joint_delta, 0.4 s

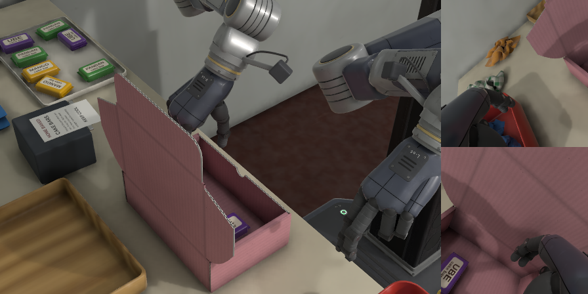R joints 20 65 -74 97 31 -92 63, 528 -31 131, 1 0 -100, 100 1 1, 74, tips 15 2 124, 24 91 125, 7 91 125, -10 40 66, -21 39 60. L joints -33 61 65 117 -35 -107 -57, 460 281 183, 0 0 -100, -100 0 0, 96, tips 15 12 123, 23 -106 124, 6 -106 125, -10 -40 66, -22 -39 60. Torso joints 553. Base. Camera 979 613 846, -45 -59 -67, -79 61 0

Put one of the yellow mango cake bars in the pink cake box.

R685481502587536523397501t500500500i500500500m500500500r500500500l500500500 L500500500500500501500500t500500500i499500500m500500500r500500500l500500500 B500500500
